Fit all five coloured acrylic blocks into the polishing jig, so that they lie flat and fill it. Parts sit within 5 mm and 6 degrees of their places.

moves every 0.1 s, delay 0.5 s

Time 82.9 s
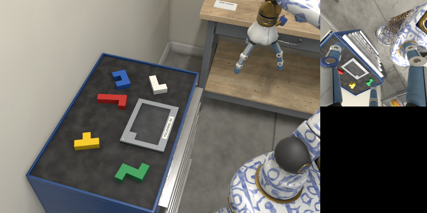C549 R585683462500600501514501401142t500418647i571541647m429541647e647646417

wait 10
B501499495
B504495483
B508491468
B512486452
B515483440
B517481432
B517480429
B517479428
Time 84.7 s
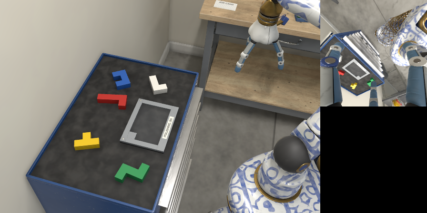C549 R586682464500600501510501401142t500418647i571541647m429541647e647646417

B516480434
B514484444
B511488458
B507493473
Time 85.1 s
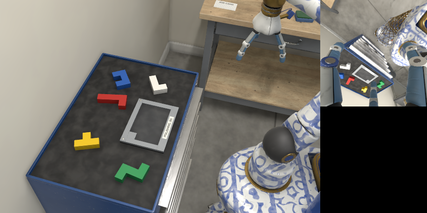C549 R592683476500600501493501400142t500418647i571541647m429541647e644646419

hold
hold
hold
hold
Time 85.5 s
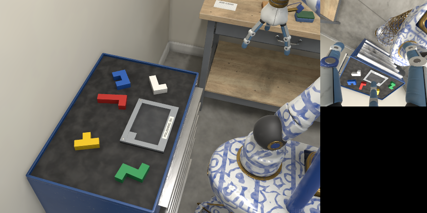C549 R600683488500600501475500403142t500418647i571541647m429541647e641646422

hold
hold
R494504500t500504500i497498500m503498500
R486508501t500509500i492495500m508495500
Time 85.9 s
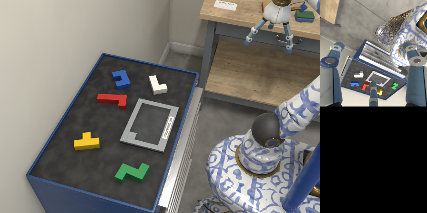C549 R602682489500600501472501404142t500418647i571541647m429541647e640646423

R474516502500501500500t500512500i490494500m510494500
R465522503500502500500t500510500i491495500m509495500
R458526503500503500500t500507500i491495500m509495500
R456527503500503500500t500505500i491495500m509495500
R455528503501503501500t500505500i491495500m509495500
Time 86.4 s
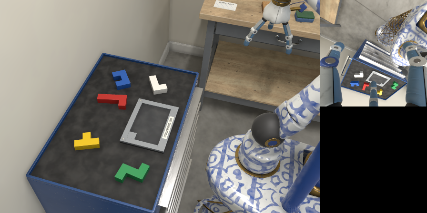C549 R601683489500600501472501404142t500419647i570540647m430540647e640646423

R455528503501503501500t500506500i491495500m509495500
R455528503501503501500t500507500i491495500m509495500
R455527504501504501500t500508500i491495500m509495500
R455528504501504501500t500508500i490494499m510494499
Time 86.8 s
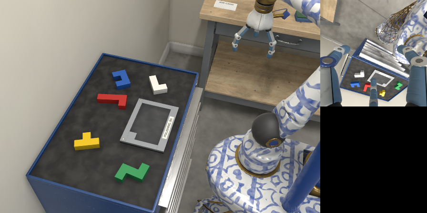C549 R587692490501600500470500405118t500432647i558533647m442533647e634642426

R455528504501504501500t500508500i490494495m510494495
R460524504501503501500t500508500i490494491m510494491e465498511
R465520504501503501500t500508500i489494487m510494487e490505526
R466521505501503501500t500510495i496498494m504498494e498510537
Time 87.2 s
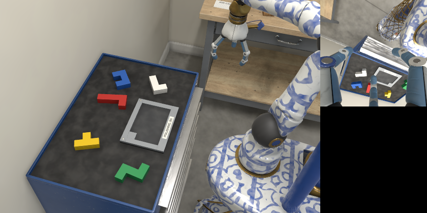C549 R569704492501600500466500406097t500440647i547527647m453527647e620637430

R461525505501503501500t500512490i497498494m504498494e493513542
R455528503501503501500t500512488e486516544
R454529503501503501500t500511493i495497497m506497497e479518542
R455529503501503500500t500499502i499500499m500500499e474520538
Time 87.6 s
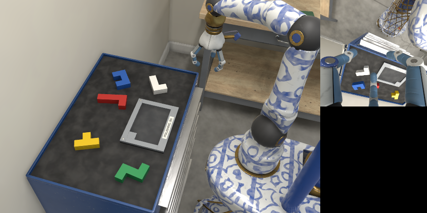C549 R551715493501600500461500408070t500450647i535520642m465520642e601634433

R454529503501503500500t500499500e470522534
R455529503501503501500t500502496i499500499m500500499e468523529
R456528503t500510495i489494494m511493494e467523525
R461525503501502501500t500500499i501500500m499500500e469522520
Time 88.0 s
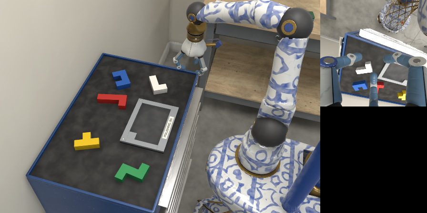C549 R535725495501600500457500410051t500464638i528516633m472516633e599640450

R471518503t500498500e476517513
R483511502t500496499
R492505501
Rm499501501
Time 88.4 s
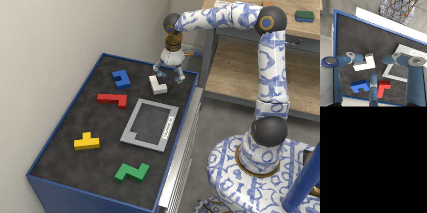C549 R517737496501600500453500412047t500467636i527516632m473516632e586649465

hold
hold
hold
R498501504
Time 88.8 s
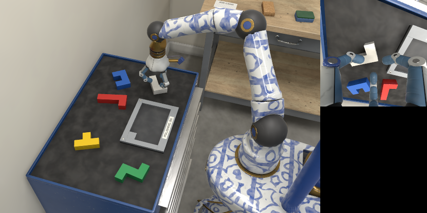C549 R504745497501600500451500413046t500468634i526515632m473515632e576657472

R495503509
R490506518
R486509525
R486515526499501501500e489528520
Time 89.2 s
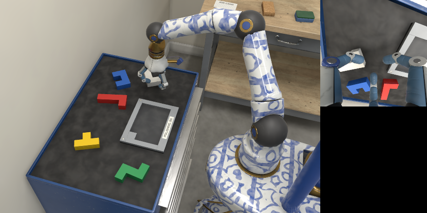C549 R504745497500600500451500413048t500468633i527516632m472516633e576657472

R489519520e492526518
R495518512
R498513504
R500507500
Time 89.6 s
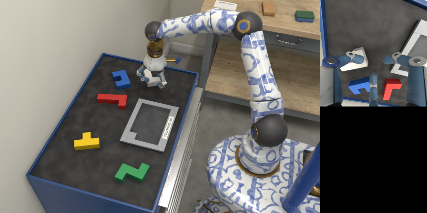C549 R502746501500600500451500413048t500468633i527516632m472516633e574660474

hold
R500500500
hold
hold
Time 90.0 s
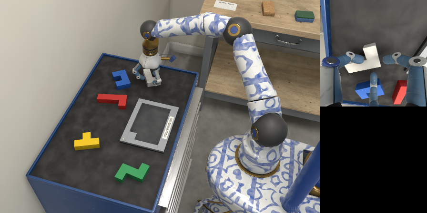C549 R497753510499600499450498413048t500468633i527516632m472516633e570670481

hold
Rt500505500i496498501m504497500
hold
Ri496498500m504497500
Rt500504500i495497500m505498500
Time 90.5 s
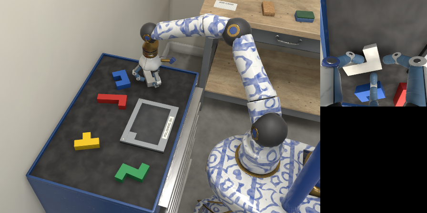C549 R497755510499600499450499413048t500468633i527516632m472516633e569670481

Rt500505500i495497500m505498500
Rt500505500m505498500
Rt500499499i499500499m501499499
Rt500504497i493495495m507495495
Rt500509494i486492491m513492491
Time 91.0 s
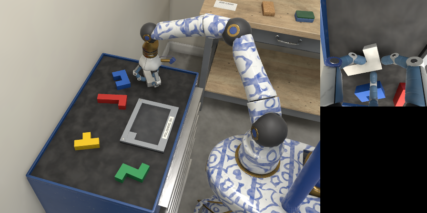C549 R497755510499600499450499413038t500473633i524514633m476513633e569670481

Rt500514492i482490488m517490488
R500496500
R500489500i483489488
R500477499500504500500
R500466497500511500500
R499466491500522500500
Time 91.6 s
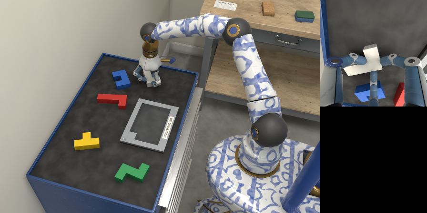C549 R497755510499600499450499413033t500474633i521512632m479512632e569670481

R498477481500532500500
R497489475500538499500e500485487
R497496474500540499500
R497499475500540500500e499490491
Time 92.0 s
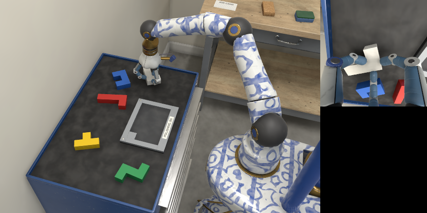C549 R497750510499600499449499414033t500474633i521512632m479512632e570669480

R497500476500540500500e499491491
R498500476500540500500e498492490
R497500476500540499500e498494492
R498500476500540499500
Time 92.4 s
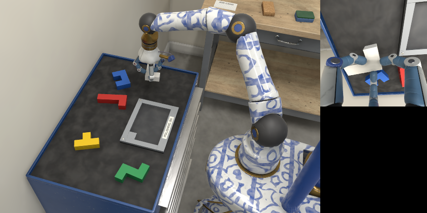C549 R496740503499600500419499442033t500474633i521512632m479512632e570662474

R497500476500541499500e497494492
R497499475500540500500e497493490
R497500473500541499500e497495492
R497503472500538499500e496495491
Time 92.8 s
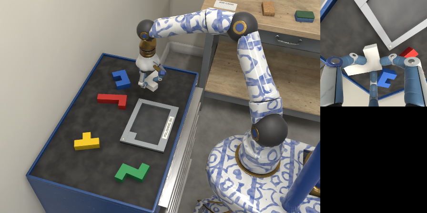C549 R495740493499600500400499496033t500474633i521512632m479512632e570657470

R497510472501534499500e494498494
R498515478501524500500e495502500
R499517488500512500500
R500514497
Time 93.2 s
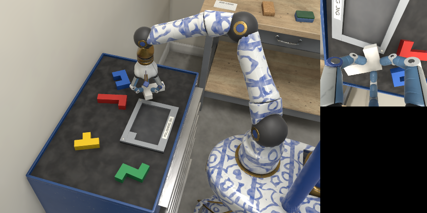C549 R494741483501600500414501552033t500474633i521512632m479512632e569655466

hold
hold
Rt500514491i484488489m517489489
hold
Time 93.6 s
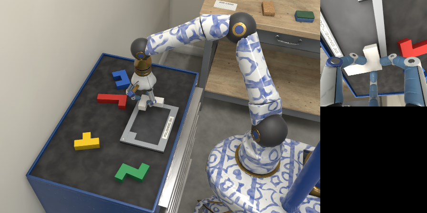C549 R492744471502600500448501585033t500474633i521512632m479512632e567654464

R500500500
hold
R499502501499500501500
R498503502498501502500
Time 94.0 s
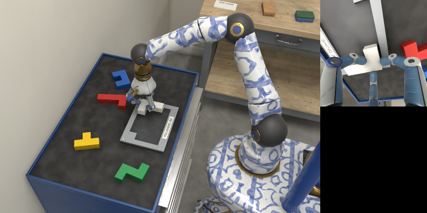C549 R492748471502600499450501587033t500474633i521512632m479512632e566655465

R499504502498501502500
R500504501
R500504500
R500503500
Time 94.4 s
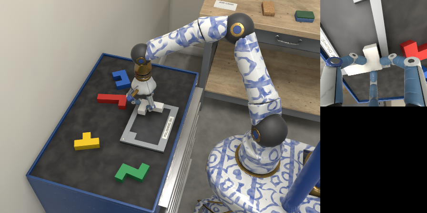C549 R492748471502600499450501587033t500474633i521512633m479512633e566655465

R500504501
R499504502
R499504502
R499503501
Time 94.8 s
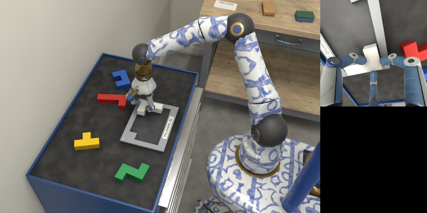C549 R492750471500600497451502587033t500474633i521512633m480512633e566656467

R500503500
R500501500
hold
R500500500
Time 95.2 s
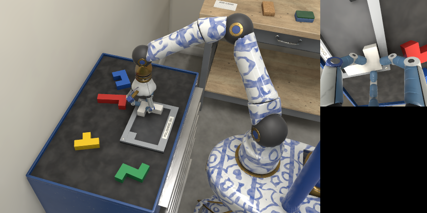C549 R492752472500600497451502587033t500474633i521512633m480512633e566657467

hold
Rm515489489
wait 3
Rt500509495i491493494m509493494
R500500501t500501500i499499500m501499500
Rt500499500i501500500m499500500
Rt500498500i502501500m498501500
Rt500497500i502502500m498502500
Rt500497500i503502500m497502500
Rt500495500i506504500m494504500
Rt500497499i505503500
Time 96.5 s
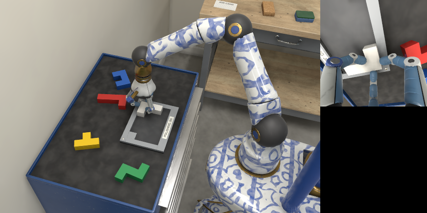C549 R491753472500600497451502587033t500473634i521511633m479511633e565658468

hold
hold
R500496500
R500490500
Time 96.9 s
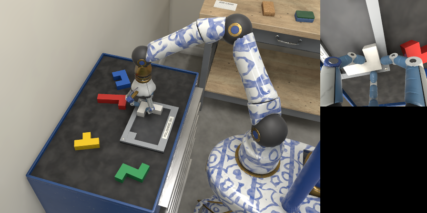C549 R491753472500600497451502587039t500470633i523513633m477513633e565658468

R497484504500492500500
R490481514500478500500
R484484523500465500500
R480491529500457500500
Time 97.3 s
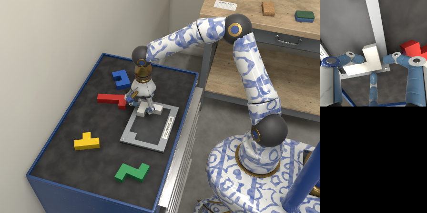C549 R491753472500600497451502587048t500468632i528515633m472516633e565658468

R479498530500454500500
R479501529501453501500
R479501528501453501500
R479501528501453501500
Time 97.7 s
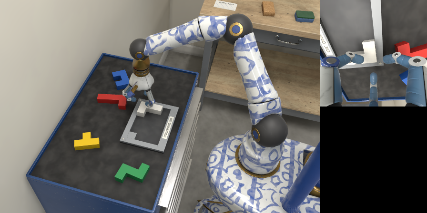C549 R489746476500600497434502575048t500468632i528515633m472516633e566658469

R478504529501455501500
R478507529502457501500
R481508525502464501500
R486508519502475501500
